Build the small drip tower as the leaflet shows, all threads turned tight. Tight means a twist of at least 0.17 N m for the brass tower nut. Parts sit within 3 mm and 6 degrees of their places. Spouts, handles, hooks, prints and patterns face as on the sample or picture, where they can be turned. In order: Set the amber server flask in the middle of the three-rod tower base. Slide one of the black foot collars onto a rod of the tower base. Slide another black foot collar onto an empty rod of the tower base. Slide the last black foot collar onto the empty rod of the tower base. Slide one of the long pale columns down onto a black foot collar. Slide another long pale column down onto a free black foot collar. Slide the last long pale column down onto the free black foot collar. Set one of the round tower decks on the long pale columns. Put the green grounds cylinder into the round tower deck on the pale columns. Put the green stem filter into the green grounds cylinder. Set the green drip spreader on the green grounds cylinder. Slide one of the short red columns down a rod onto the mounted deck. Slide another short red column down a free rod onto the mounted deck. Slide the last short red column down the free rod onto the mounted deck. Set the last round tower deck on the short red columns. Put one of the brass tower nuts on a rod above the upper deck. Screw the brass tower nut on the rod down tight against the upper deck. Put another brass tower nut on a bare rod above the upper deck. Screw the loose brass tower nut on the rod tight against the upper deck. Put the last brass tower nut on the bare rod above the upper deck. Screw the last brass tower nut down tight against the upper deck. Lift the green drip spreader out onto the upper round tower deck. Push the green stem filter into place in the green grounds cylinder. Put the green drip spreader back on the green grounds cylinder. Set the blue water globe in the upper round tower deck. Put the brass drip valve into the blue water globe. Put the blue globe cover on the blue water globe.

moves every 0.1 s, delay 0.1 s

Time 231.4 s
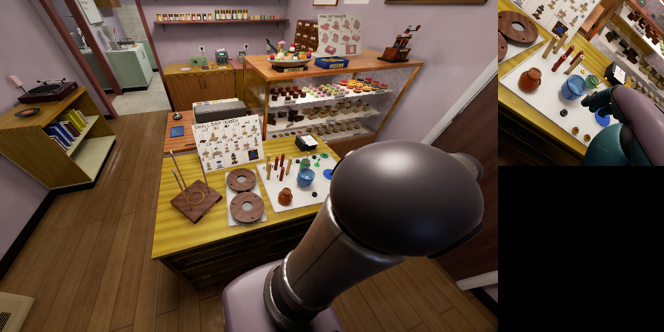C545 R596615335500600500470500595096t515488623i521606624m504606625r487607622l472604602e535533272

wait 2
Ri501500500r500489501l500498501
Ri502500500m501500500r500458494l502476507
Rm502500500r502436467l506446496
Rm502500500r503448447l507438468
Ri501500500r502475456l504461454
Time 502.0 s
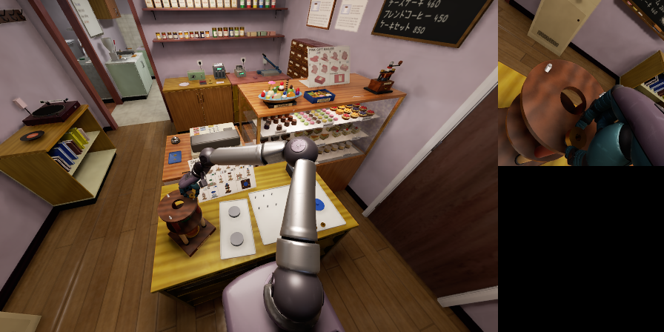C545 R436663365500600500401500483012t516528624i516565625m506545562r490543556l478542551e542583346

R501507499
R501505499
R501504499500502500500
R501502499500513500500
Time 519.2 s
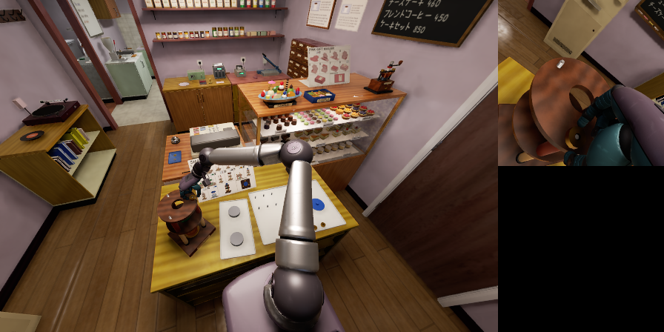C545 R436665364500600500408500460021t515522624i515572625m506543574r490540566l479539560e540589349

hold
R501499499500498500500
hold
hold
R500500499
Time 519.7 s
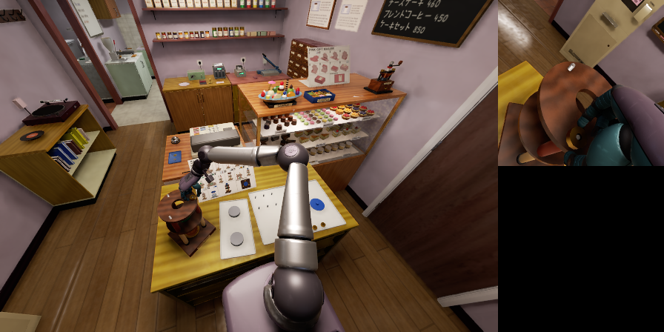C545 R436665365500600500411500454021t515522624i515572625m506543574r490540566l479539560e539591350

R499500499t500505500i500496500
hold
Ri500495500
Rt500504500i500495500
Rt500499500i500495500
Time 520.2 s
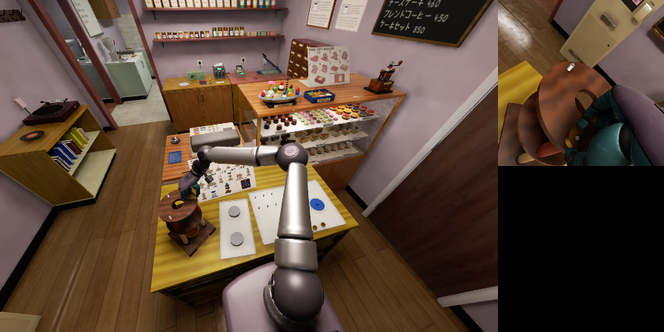C545 R435665365500600500411500454015t515526624i515568625m506543574r490540566l479539560e539592350

Ri500495500
Rt500503499i500498499
R501499499t501508498i501494498m500500499r500500498l500501498
Rt501512498i502490497m500500497r500500497l500500497
Rt501512497i502489497l501500497
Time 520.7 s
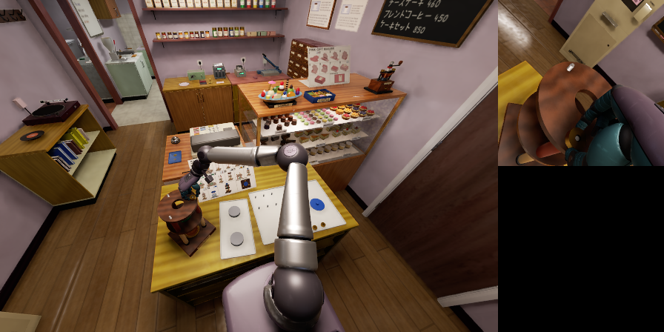C545 R435665365500600500411500454013t515526624i515565625m506543574r490540566l479539559e539592350

Rm500500497r500500497l501500497
R501499499500503500500m500500497r500500497
R501499499500508500500m500500497l500500498
R501499499500528500500m500500497r500500497l500500498
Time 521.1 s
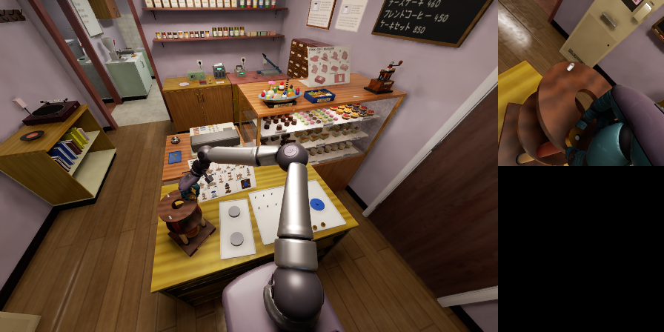C545 R435666365500600500411500455012t515527624i516565625m506543570r490540562l479539556e539591350

R500499499501547500500
R501499499501558500500t501511498i501490497m500500497r500501497l500501498
R501500498501557500500
R501500499500552501500
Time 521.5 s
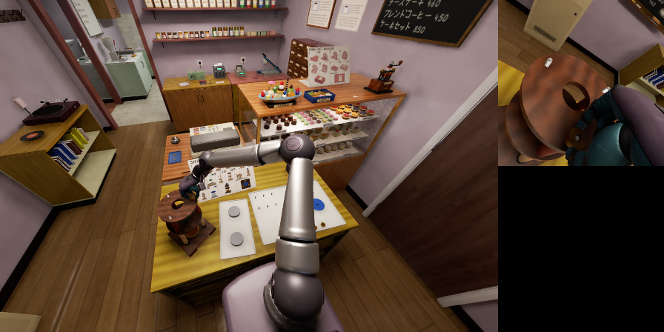C545 R435666365501600500400501496012t515527624i516564625m506544567r490540559l479540553e538576343

R501499500500545501500t503511497m500501498r500501498l500501498
R501499500500539501500e432455440
R501499500501535500500
R501499499501533500500m500501499r499502499l500501499e433478440
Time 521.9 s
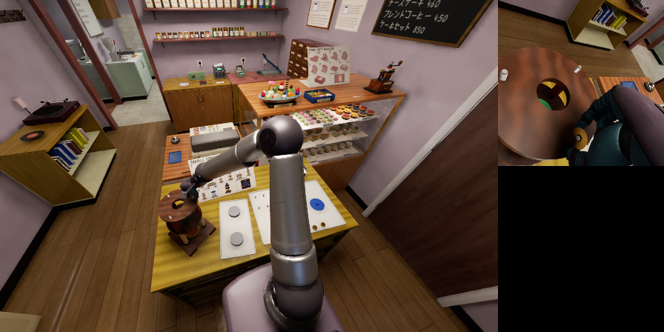C545 R436666365500600499416501554012t514527624i516564625m506544564r490541556l478541551e512551319

R501498499501533500500
R500498499501533500500
R500498499500534499500e446502448
R500498499501534499500e455506456
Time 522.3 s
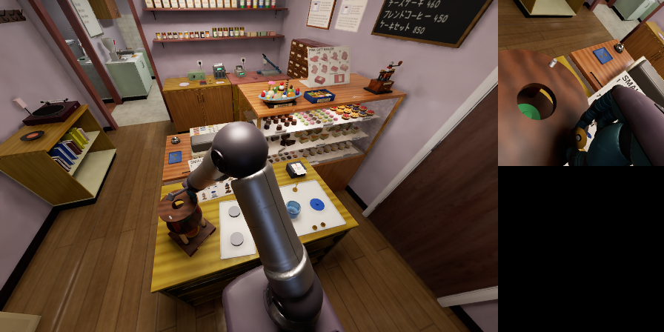C545 R436666365499600499438500579012t515527624i516564625m506545563r490543556l478542550e497548304

R500499500501543499500
R500499500501554499500
R500498499501565499500
R500499499501570499500
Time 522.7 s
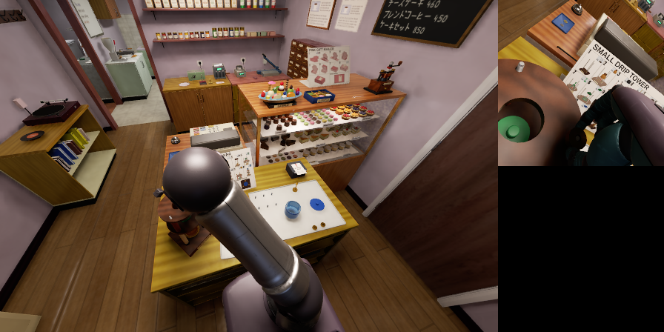C545 R436666365499600499482501598013t515527624i516564625m506545563r490543556l478542550e482551290

R500499499500572499500
R500499499500571499500t503511498i501492498
R500499498499557499500t502505499i500496499
R500499498499536499500t501500500i500501500
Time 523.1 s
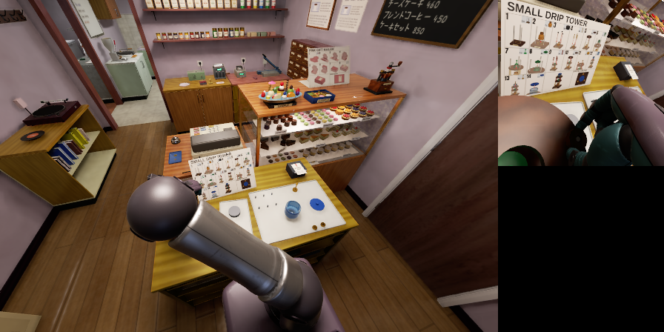C545 R436666366499600500567500574013t514526624i515564625m506545563r490543556l478542550e465565287

R500499498499515499500t500497500i500502500
R501498498499501499500t501496500i501503500
R501498498500481499500
R501498498500458500500i500502500
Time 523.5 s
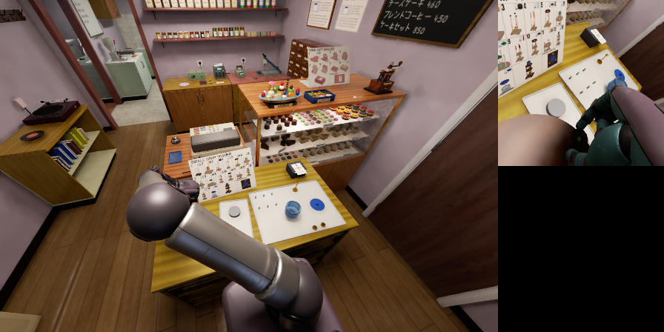C545 R436666365500600500580500560018t514524624i516567625m506545563r490543556l478542550e464567288

R502498499500440500500i499502500m500499504r500499502l500499501e530465489
R502498498500431500500i499502500m500498507r500498506l501498505
R501499498500429500500i500502500m500498507r500499505l500498504
R501500498500429500500m500500506r500499503l501498506
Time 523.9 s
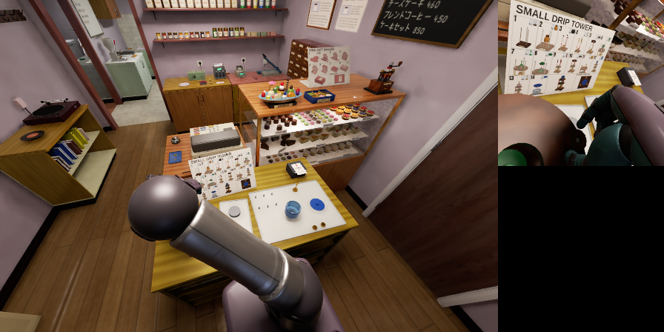C545 R436665366500600500527500596019t515523624i515570625m506544568r490541559l478540553e475555286

R501500498501437500500i500501500m500500505r500498503
R501499498501448501500m500500502r500498504l501500504
R501499498500458501500m500500502l500500502
R501499499500464501500e548494548
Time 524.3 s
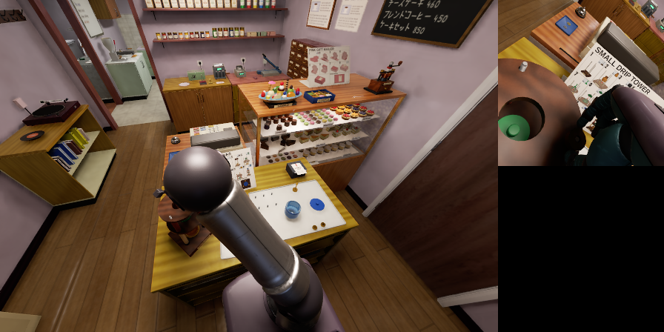C545 R436665365501600500463501593019t515523624i515571625m507543573r490539563l479539558e486549293

R501499500500466500500r500501501l500500501
R501499500500467501500r500501501e559507557
R501498500500467501500r500501501
R502498500500468501500e566524560
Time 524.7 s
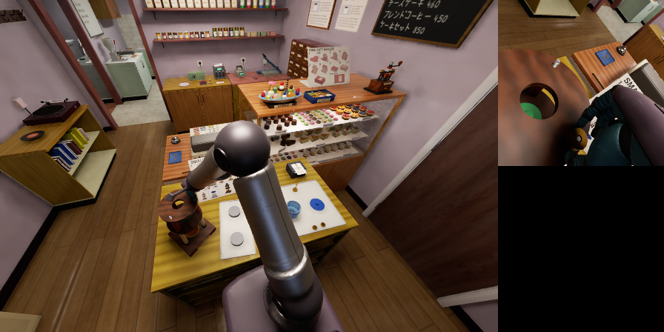C545 R436666365501600500429501570020t515523624i515571625m507543574r490540565l478539559e503548310

R502498500500466501500e566533559
R501498499499460501500
R500498499499454501500
R501497501499447501500t501504500i500496500e560583562
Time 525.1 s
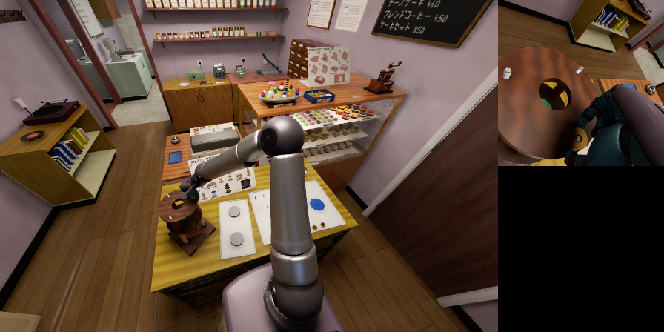C545 R435666364502600500405501530020t515523624i515571625m507543574r490540566l478539560e531564335

R502497502499439501500
R502499501499442501500i500496500
R502501499499458501500t500498500i500496500
Ri500496500
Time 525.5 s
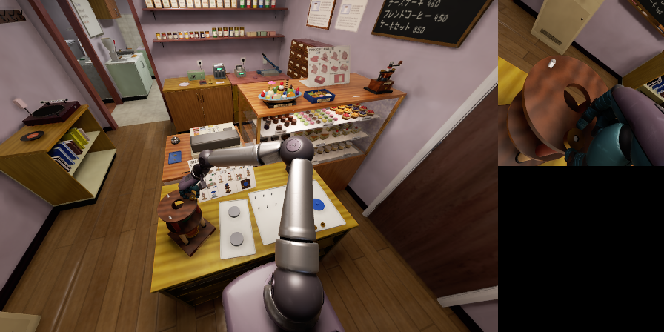C545 R435665365501600501404501473015t515525624i515568625m507543574r490540566l478539560e539585347

R501501497499495500500i500496500
R501500498499512500500t500502500i500498500
R501500499500535500500t501508499i501494498m500500499r500500499l501500498
R501500499500553500500t501512498i502491497m500500497r500500497l501500497
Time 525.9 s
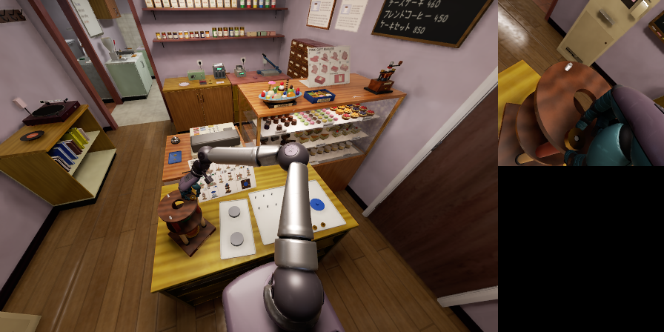C545 R435666365500600500409500459016t515523624i515565626m507543574r490540566l478539560e539590350

R502500498500559500500i501492497
R502500498500557500500i501491498m500500497r500500497l501500497
R501499499500549500500m500500497r500500497
R501499500501542500500t503508498m500500497l501500498e432445438
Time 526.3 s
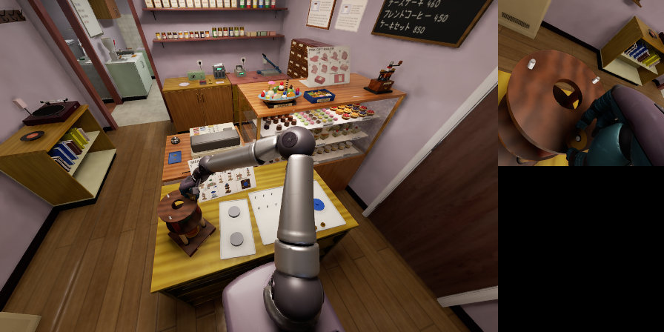C545 R435666364501600499404501526012t514527624i516564625m507544571r490540562l479539556e526560331

R501499500501537501500m500500497r500500497l500500498
R502499499501534500500e433472439
R501498499501533500500t503509498m500500497r500501497l500500498
R501498499501533500500e436490439
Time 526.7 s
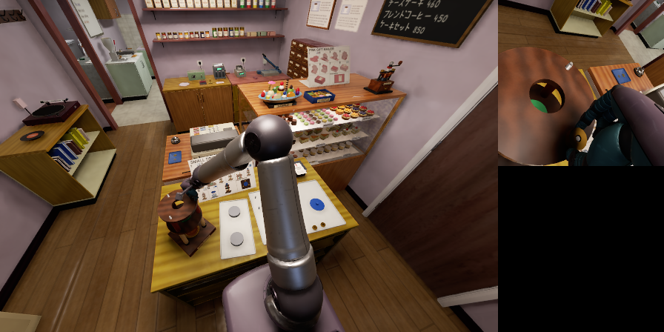C545 R435666365500600499421501561012t514526624i516564625m507544567r490540560l479539554e510550317

R501498499501534500500m500500497r500501498l500501498
R501498499501534500500e450503450
R501498499501537500500
R501498499501548499500t503509498i501491497m500501499r500501499l500501499
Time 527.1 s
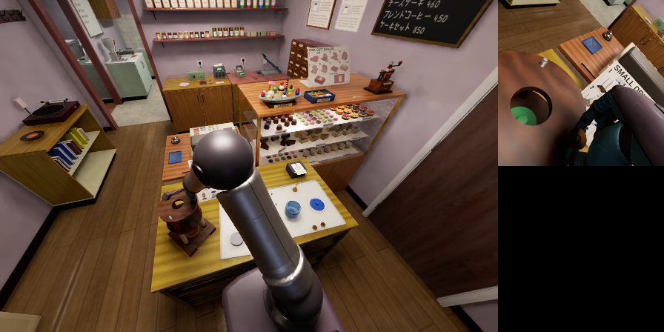C545 R436666365500600499450501586012t514527624i516564625m507544564r490541557l479540552e491548298

R500498499501559499500e454521464
R500498499501568499500
R500498499501571500500m500501499r499502499l500501500
R500498499500572500500
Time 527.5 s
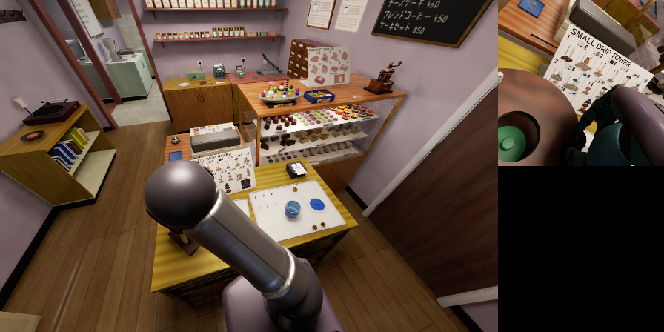C545 R436666366500600500509501600013t515526624i515564625m507545563r490542556l478541551e477554286

R499499498500567500500t502507499i501495499r500501500
R499499498500549499500t501502500i500499500m500499500r500499500
R499499498500528499500t501499500i500501500m500499501r501499500l500499500
R500498498499509499500t500496500i500503500
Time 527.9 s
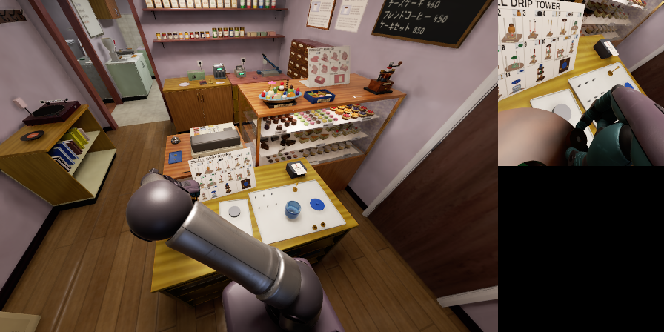C545 R436666366499600500576500565014t515526624i515565625m507545563r490543556l478542551e465566288

R501498498499495500500t500496500
R502498498500472500500t500498500
R502498499500450500500
R502497499500435500500i500502500m500500503r500498502l501500501
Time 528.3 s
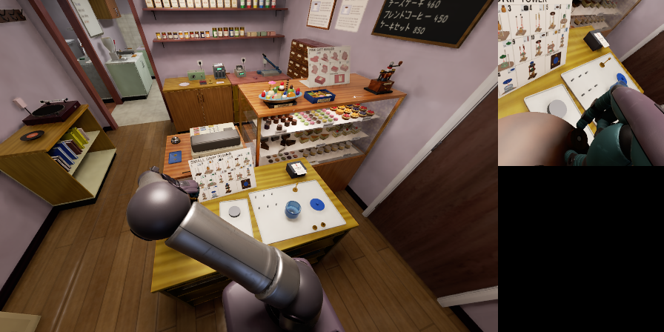C545 R436666365500600500575500566018t515523624i515568625m507544563r491542556l478541551e465566288

R501498499500430500500i500503500m500500506r499498506l501499503
R501499499500428500500t500499500i500503500l501498504
R501499498500431500500m499500506l500499505
R501499498501441501500i500501500m499499505r500500502l500499504
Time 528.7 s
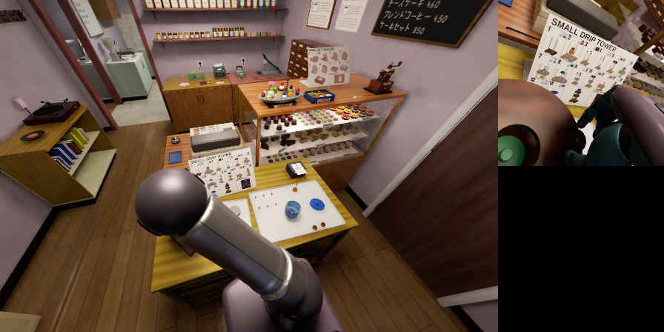C545 R436665366501600499498501600020t515523624i515571625m507544569r490540561l479539554e480552288

R501498498501453501500r500500502l500500504
R501499499500462501500m500500502r500500502l500500502
R501499500500465501500m500500501r500500502l501500502e551497551
R502499500500466501500r500500502
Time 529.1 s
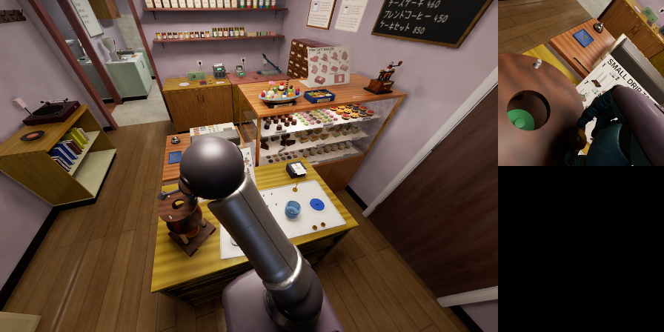C545 R435666365501600500449501586020t515522624i515572625m506543573r490540564l478539558e491548298

R502498500500467501500m500500501r500500502e562510559
R502498500500468501500
R501498500500468501500e566527559
R501498500499464501500e568540561
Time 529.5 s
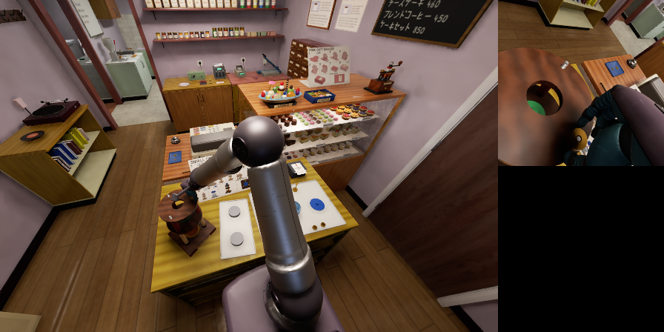C545 R435666365501600500420501560020t515522624i515572625m506543574r490540566l479539560e510550316

R501498499499457501500
R501497500499451501500
R502497501499444501500
R502498501499438501500
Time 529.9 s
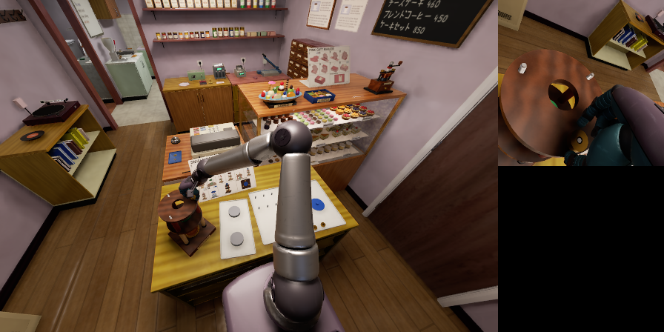C545 R435665364501600500401501510020t515522624i515572625m506543574r490540566l479539560e537573341

R502500500499448501500
R502501499499466501500
R501501498499484501500
R501500498
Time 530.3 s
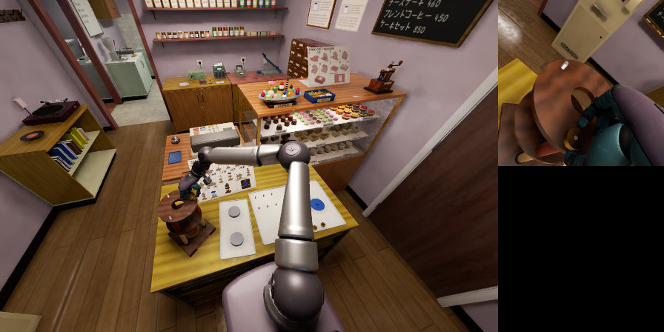C545 R435665365500600500409500459020t515522624i515572625m506543574r490540566l479539560e539590349

hold
hold
hold
R502501499t500504500i500496500
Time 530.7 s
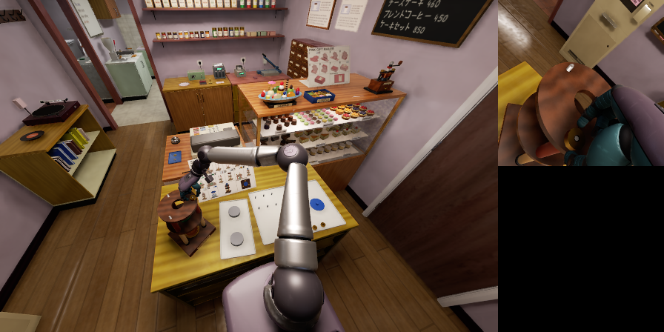C545 R435665365500600500411500454020t515522624i515572625m506543574r490540566l479539560e539592350

hold
Ri500496500
Rt500503500i500496500
Rt500503500i500496500
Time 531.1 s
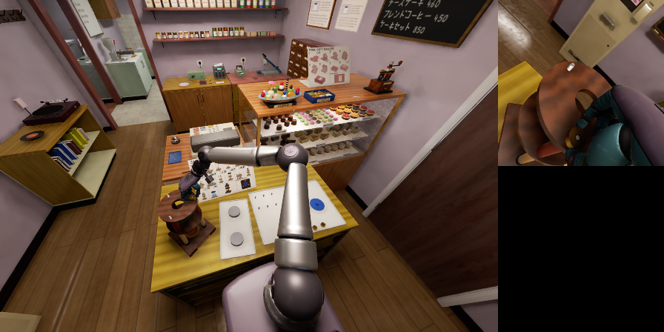C545 R436666365500600500411500454015t515525624i515568625m506543574r490540566l479539560e539592350

Rt500500501i500496500
Rt500501500i500498500
Rt501506498i501494498m500500499r500500499l500500499
Rt501511497i501490497m500500497r500500497l500500497
Rt501511497i501490497l501500497
Ri501490497m500500497r500500497
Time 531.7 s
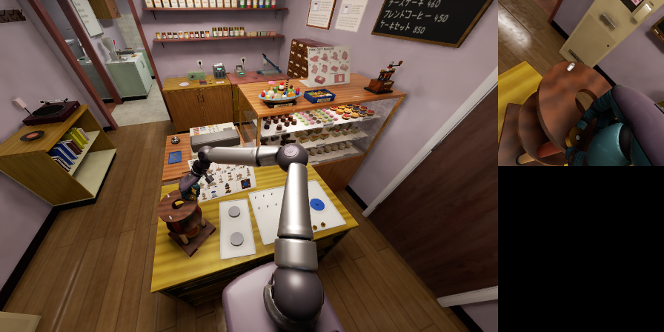C545 R436666365500600500411500454012t515527624i515565625m506543572r490540564l479539558e539592350

R501499499501503500500t501511498m500500497r500500497l501501497
R501499499501510500500m500500497
R501499499500529500500m500500497r500500497
R501499499500548500500m500500497r500501497l500500498
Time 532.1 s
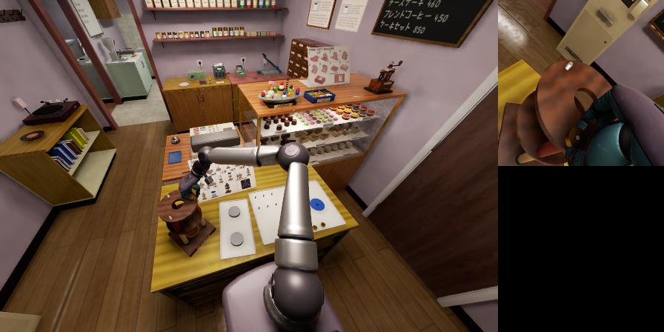C545 R435666365500600500406500465012t515527624i515565625m506543568r490540560l479540555e540588349

R501500499500557500500
R501500499500557500500t501511497m500500497r500501498l500500498
R501500499500551500500
R501499500501545500500m500501498r500501498l500501499
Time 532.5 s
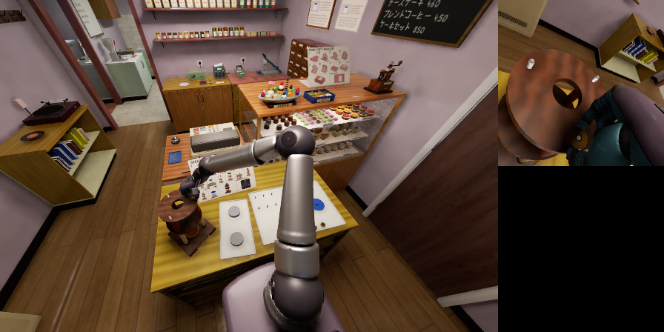C545 R435666365501600499402501521012t514527624i515565625m506543565r490541558l479540553e534569339

R501499500501538500500e431455438
R501499500501535500500
R501499500501533500500t503511498m500501499r499501499l500501499e435480441
R501499500501533500500
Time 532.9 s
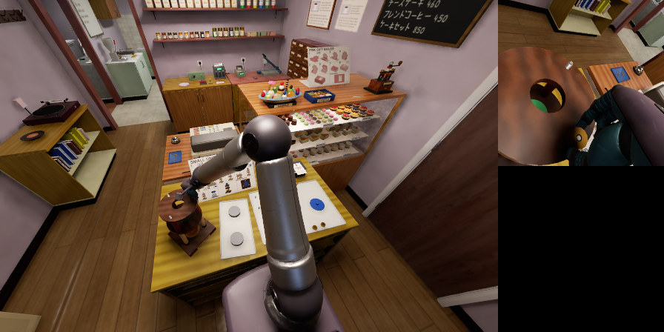C545 R436666365500600499422501562012t513527624i515565625m506544564r490542557l479541552e512551318

R501499500501533500500
R501498499501534500500e445502447
R501498499501534499500
R501499500501542499500
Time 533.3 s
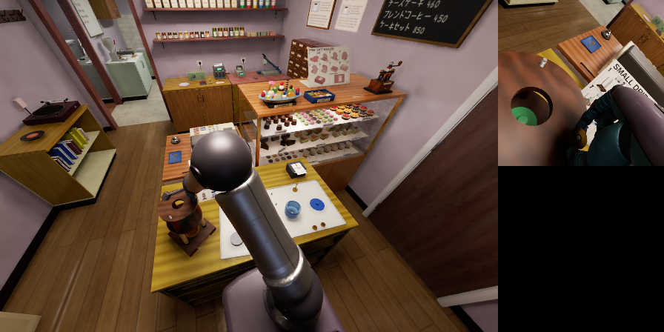C545 R436666365499600499451500587012t514527624i515565625m506545563r490542556l478542551e492548300

R501499500501553499500
R501499500501564499500
R500499499501570499500e456532482
R501499499500572499500
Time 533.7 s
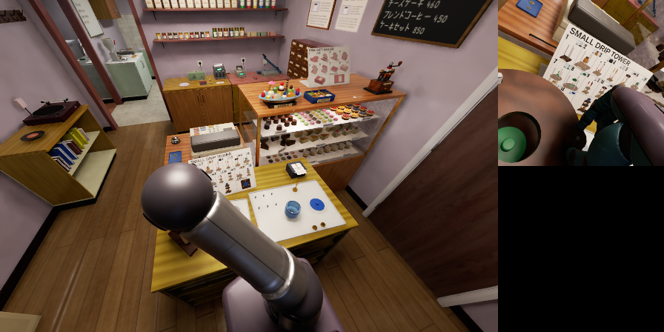C545 R436666366499600500521500598013t514527624i515564625m506545563r490542556l478542551e474556285

R501499499500572499500t503511497i501492498r500501500
R501499498500559499500t502505499i501496499
R500500498499539499500t501500500i500501500r500499500
R501499498t500497500i500502500r500499500
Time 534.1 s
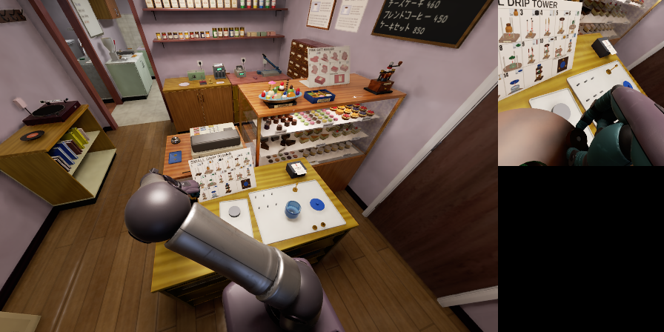C545 R436666365499600501577500564013t514527624i515565625m506545563r490543556l478542551e466565287

R501499498499503499500t500495500i500504500
R502498498500482500500
R501498499500459500500t501497500i500502500m500499502r500500501l500499501
R502498499500441500500i500502500m500499505r500498503
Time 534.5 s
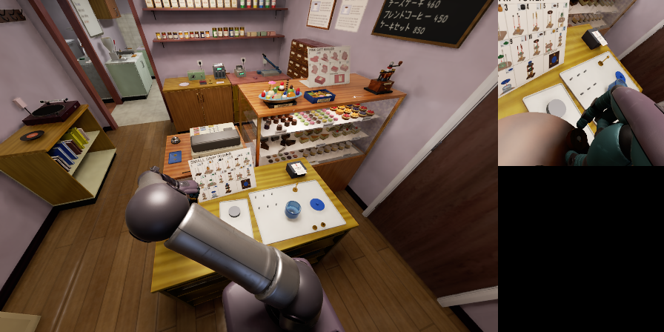C545 R436666365500600500576500565020t513522624i515569625m506545563r490542556l478542551e464567288

R502498499500432500500m500498507r500499506l501498505
R501499498500429500500t501500500m500499507r500499504l501499504
R501500498500428500500m500500506r500500503l501498504
R501500498500435500500i500501500r500500502l500500504
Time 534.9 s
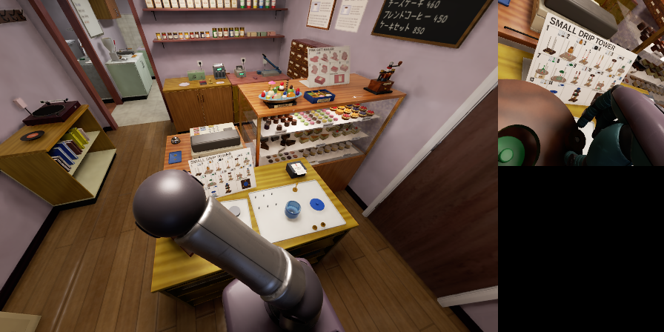C545 R436665366500600499510501600020t515522624i515571625m506543571r490540561l479540555e474556285

R501499498501447501500r500500502l500500504
R501499499501458501500m500500501r500500502
R501499499500464501500r500500502
R501499500500466501500m500500501r500500502e553499553
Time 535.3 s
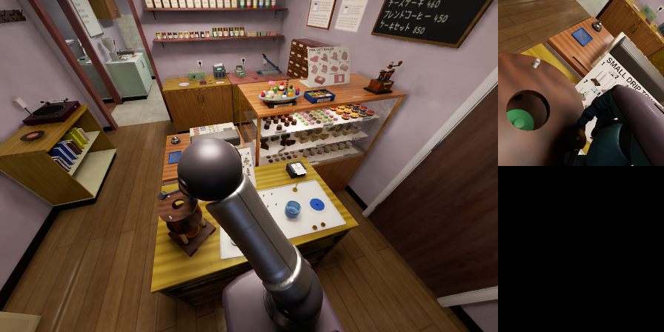C545 R436666365501600500450500587021t515522624i515572625m506543573r490540564l478539559e488549295

R502498500500467501500r500500502
R502498500500467501500e564513559
R501498499500467501500
R501498500499466501500e567531561
